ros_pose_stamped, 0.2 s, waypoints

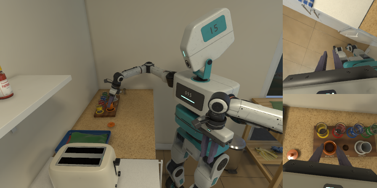R 428 -570 75, 30 -22 -93, -61 -79 -1, 53. L 289 269 198, 0 0 -100, -1 -100 0, 24. Base. Camera 741 542 729, -43 -78 -45, -87 49 -3
right_pose: {position: {x: 0.4275, y: -0.5702, z: 0.0745}, orientation: {x: 0.930, y: -0.315, z: 0.181, w: 0.058}}
right_gripper: {position: 0.0527}
left_pose: {position: {x: 0.2890, y: 0.2690, z: 0.1978}, orientation: {x: -1.000, y: 0.004, z: 0.000, w: 0.001}}
left_gripper: {position: 0.0240}
base: {forward: 0.0000, left: 0.0000, turn_left: 0.000}

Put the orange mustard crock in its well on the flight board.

right_pose: {position: {x: 0.4266, y: -0.5711, z: 0.0703}, orientation: {x: 0.930, y: -0.315, z: 0.181, w: 0.059}}
right_gripper: {position: 0.0490}
left_pose: {position: {x: 0.2893, y: 0.2692, z: 0.1976}, orientation: {x: -1.000, y: 0.004, z: 0.000, w: 0.001}}
